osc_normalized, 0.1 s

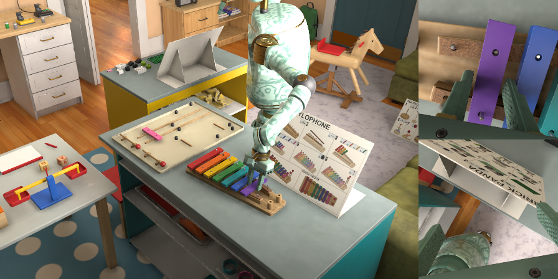R 327 -363 382, 41 -2 -91, -2 -100 1, 110. L 125 791 53, 12 13 -98, 76 -65 0, 36. Base. Camera 196 2119 1127, 6 -83 -55, -100 -8 0

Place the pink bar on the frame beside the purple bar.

[0.000, 0.000, 0.000, 0.000, 0.000, 0.000, -1.00, 0.003, 0.000, 0.012, 0.000, 0.000, 0.000, 0.24, 0.000, 0.000, 0.000]
